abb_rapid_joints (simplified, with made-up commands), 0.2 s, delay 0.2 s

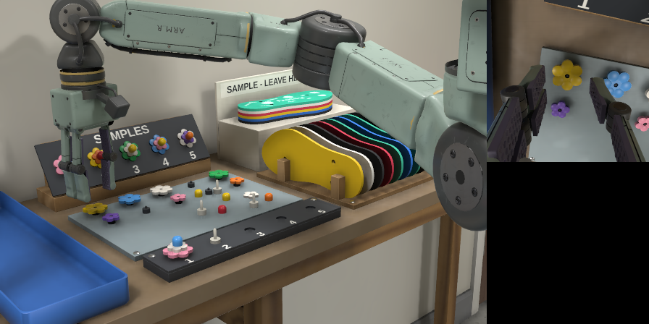R joints 20 102 -83 79 -79 99 -132, 771 204 51, 0 0 -100, 23 -97 0, 45. Torso joints 543. Base. Camera -98 581 357, 76 -58 -29, -61 -79 -3
MoveAbsJ [20.3,102.5,-83.3,79.5,-78.9,98.5,-132.3], v10, fine, tool0;
g_MoveTo 44.7;
Set_torso [543.3];
Set_base [0.0,0.0,0.0];

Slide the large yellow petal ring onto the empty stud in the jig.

MoveAbsJ [20.6,100.6,-84.7,80.8,-80.3,96.6,-131.8], v60, fine, tool0;
